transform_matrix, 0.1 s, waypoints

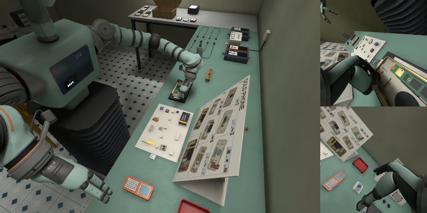R 436 -326 267, 0 0 -100, 100 0 0, 81, tips 13 -10 103, 18 89 104, 3 90 105. L 495 273 13, 0 0 -100, 12 99 0, 0, tips 15 -33 89, 17 -41 90, 5 -36 58. Base. Camera 627 -355 629, -27 62 -74, 93 38 -2
right matrix: 0.001 1.000 -0.002 0.436 1.000 -0.001 0.003 -0.326 0.003 -0.002 -1.000 0.267; gripper: 0.081; thumb: 0.013 -0.010 0.103; index: 0.018 0.089 0.104; middle: 0.003 0.090 0.105
left matrix: -0.993 0.122 0.004 0.495 0.122 0.993 -0.004 0.273 -0.004 -0.004 -1.000 0.013; gripper: 0.000; thumb: 0.015 -0.033 0.089; index: 0.017 -0.041 0.090; middle: 0.005 -0.036 0.058
base: 0.000 0.000 0.000

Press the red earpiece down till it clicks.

right matrix: 0.001 1.000 -0.001 0.437 1.000 -0.001 0.002 -0.325 0.002 -0.001 -1.000 0.267
left matrix: -0.992 0.123 0.003 0.495 0.123 0.992 -0.001 0.274 -0.003 -0.001 -1.000 0.014; gripper: 0.001; thumb: 0.015 -0.036 0.090; index: 0.017 -0.040 0.090
base: 0.000 0.001 0.001
